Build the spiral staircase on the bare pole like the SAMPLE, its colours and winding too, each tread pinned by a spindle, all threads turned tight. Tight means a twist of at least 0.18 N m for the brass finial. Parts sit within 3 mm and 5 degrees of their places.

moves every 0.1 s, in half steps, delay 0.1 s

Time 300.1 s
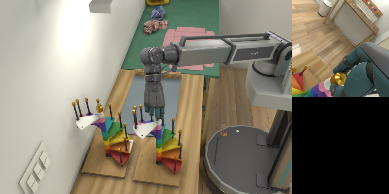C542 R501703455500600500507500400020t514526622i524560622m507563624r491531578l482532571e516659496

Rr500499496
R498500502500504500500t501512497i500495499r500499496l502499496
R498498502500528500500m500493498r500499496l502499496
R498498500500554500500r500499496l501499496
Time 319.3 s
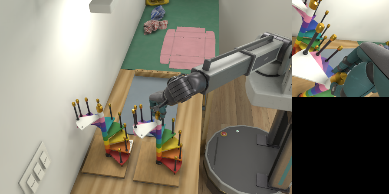C542 R500703455499600500445499584019t515529622i524561623m507564623r492528565l483531556e535659453

R500500502498428498500m500501500r501500500l500500501
R500500500500404498500t500499500i500501500m500501500r501500500
R500500500500388500500t499495500i500504500m500505500l500500501
R500500502498382500500i500509500m500506499r499501505l500499505
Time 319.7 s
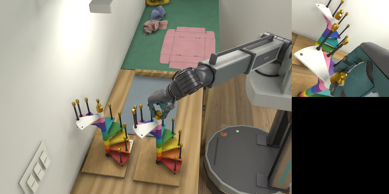C542 R500703455501600500412501547022t516527622i524563623m507566624r493528565l483531556e543659464

R501498504496382501500t499498500i500507500r499501506l500500509
R500498502496384501500t500501500i500503500m500501500l500500506
R498498502497384503500r499502505l499502506
R498498502497384503500r499502505l499502507
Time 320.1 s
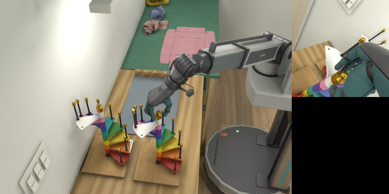C542 R501703455502600501407502464032t515524622i524570623m507571623r492529571l483530563e543660485

R499498504496382501500r500501503
R499496504498382498500r500501503
R497496505496396501500
R497496505496420501500
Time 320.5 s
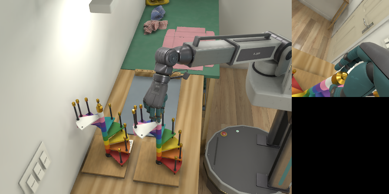C542 R501703455502600501457502410030t515525622i524570623m507570623r491531576l482532569e527660496

R498498502498450498500l501500501
R497498503498478498500
hold
hold
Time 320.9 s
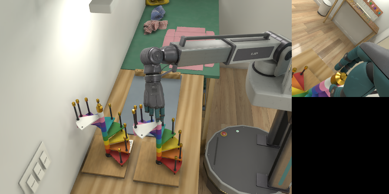C542 R501703455501600501506501400030t515525622i524570623m507570623r491532578l482532570e516659496

hold
Rt500503500i500496500m500496500
Rt500504500i500494500m500494500
Rt500504500i500494500m500494500
Rt500501500i500494499m500494499
